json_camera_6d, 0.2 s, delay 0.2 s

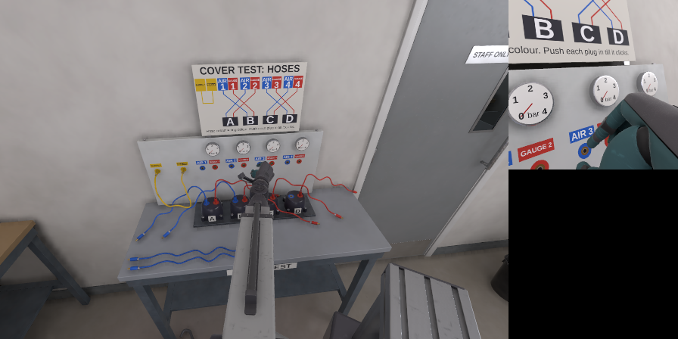R 8 -5 1026, -36 -6 93, 67 -71 21, 5, tips 15 30 122, 16 65 123, 6 36 87, -8 31 78, -18 32 70. Base. Head -64 35. Camera 1696, 0 -82 -58
{"arm": {"position": [0.008, -0.005, 1.026], "rotation": [-0.651, -0.697, -0.301, 0.666, -0.715, 0.213], "gripper": 0.005, "thumb": [0.015, 0.030, 0.122], "index": [0.016, 0.065, 0.123], "middle": [0.006, 0.036, 0.087], "ring": [-0.008, 0.031, 0.078], "little": [-0.018, 0.032, 0.070]}, "base": [0.000, 0.000, 0.000], "head": [-1.123, 0.615]}

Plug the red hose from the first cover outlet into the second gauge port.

{"arm": {"position": [0.016, 0.010, 1.025], "rotation": [-0.683, -0.642, -0.349, 0.581, -0.767, 0.274], "gripper": 0.006, "thumb": [0.015, 0.030, 0.122], "index": [0.016, 0.065, 0.123], "middle": [0.006, 0.036, 0.087], "ring": [-0.008, 0.031, 0.077], "little": [-0.018, 0.033, 0.071]}, "base": [0.000, 0.000, 0.000], "head": [-1.123, 0.615]}
